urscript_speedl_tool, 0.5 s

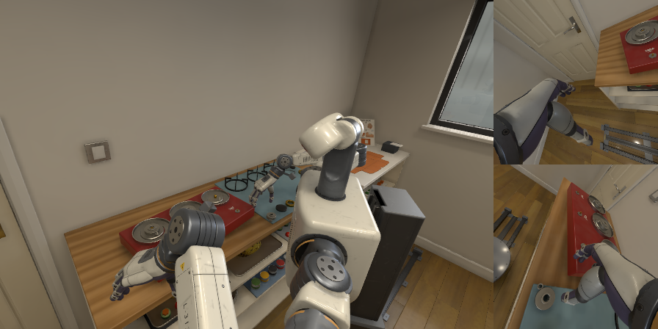R 116 650 974, 0 100 0, -90 0 -43, 79, tips 15 0 124, 24 93 126, 6 93 125, -10 40 66, -21 40 59. L -163 462 343, 0 100 0, 97 0 -22, 96, tips 15 12 123, 21 -106 124, 4 -106 125, -13 -107 122, -28 -104 102. Base. Camera 754, 3 42 91, 100 -6 0

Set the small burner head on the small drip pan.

speedl(in_tool([0.021, -0.096, 0.098, 0.00, -0.01, 0.28]), a=5) # right
rq_move(47) # right
set_thumb([0.000, 0.000, 0.000]) # right
set_index([0.000, 0.000, 0.000]) # right
set_middle([0.000, 0.000, 0.000]) # right
set_ring([0.000, 0.000, 0.000]) # right
set_little([0.000, 0.000, 0.000]) # right
speedl(in_tool([0.000, 0.000, 0.000, 0.00, 0.00, 0.00]), a=5) # left
rq_move(0) # left
set_thumb([0.000, 0.000, 0.000]) # left
set_index([0.000, 0.000, 0.000]) # left
set_middle([0.000, 0.000, 0.000]) # left
set_ring([0.000, 0.000, 0.000]) # left
set_little([0.000, 0.000, 0.000]) # left
set_base([0.000, 0.000, 0.000])
